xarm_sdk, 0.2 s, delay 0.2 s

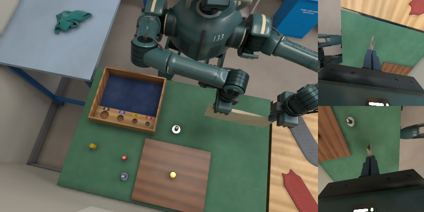R 382 104 213, 0 -1 -100, -100 -1 0, 2. L 384 315 215, 0 0 -100, 100 1 0, 2. Base. Camera 678 -53 961, -31 -7 -95, -22 98 0
right.set_servo_cartesian([382.4, 103.8, 213.3, -179.8, -0.6, -89.2])
right.set_gripper_position(17)
left.set_servo_cartesian([384.4, 314.7, 214.7, 179.8, 0.0, 90.5])
left.set_gripper_position(18)
base.move(0.0, 0.0, 0.0)

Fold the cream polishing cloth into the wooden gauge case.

right.set_servo_cartesian([382.6, 103.2, 213.3, -179.9, -0.6, -89.2])
right.set_gripper_position(3)
left.set_servo_cartesian([384.5, 314.3, 215.4, 179.9, -0.4, 90.5])
base.move(1.6, -33.3, -4.4)
